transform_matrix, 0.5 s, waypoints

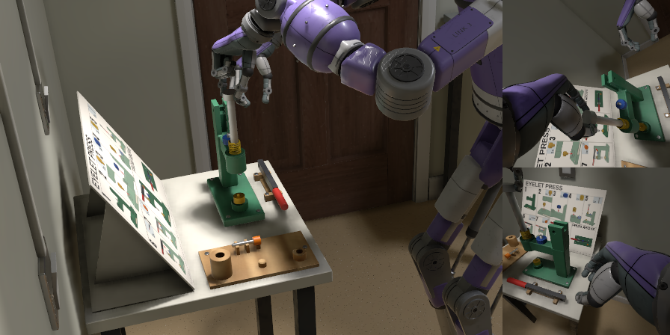R 472 -212 163, 0 47 -88, 100 0 0, 30, tips 15 25 125, 21 69 125, 4 70 125, -12 70 122. L 570 1 287, 29 18 -94, -50 87 1, 14, tips 15 -25 124, 16 -64 125, 7 -45 63, -10 -42 56. Base. Camera 832 1398 904, -18 -86 -49, -97 24 -7
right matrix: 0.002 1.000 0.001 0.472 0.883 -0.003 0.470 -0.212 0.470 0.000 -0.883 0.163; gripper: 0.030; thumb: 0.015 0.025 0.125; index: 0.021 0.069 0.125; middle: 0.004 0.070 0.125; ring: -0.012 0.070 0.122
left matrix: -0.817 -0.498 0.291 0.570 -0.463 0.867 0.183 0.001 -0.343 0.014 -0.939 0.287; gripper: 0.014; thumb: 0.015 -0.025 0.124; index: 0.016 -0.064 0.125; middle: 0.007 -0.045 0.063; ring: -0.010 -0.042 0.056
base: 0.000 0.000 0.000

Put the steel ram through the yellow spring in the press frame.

right matrix: 0.002 1.000 0.002 0.472 0.883 -0.002 0.470 -0.212 0.470 0.000 -0.883 0.163; thumb: 0.015 0.024 0.125
left matrix: -0.817 -0.498 0.291 0.571 -0.464 0.867 0.183 0.001 -0.344 0.015 -0.939 0.231; gripper: 0.000; thumb: 0.017 -0.043 0.119; index: 0.018 -0.047 0.120; ring: -0.010 -0.043 0.056
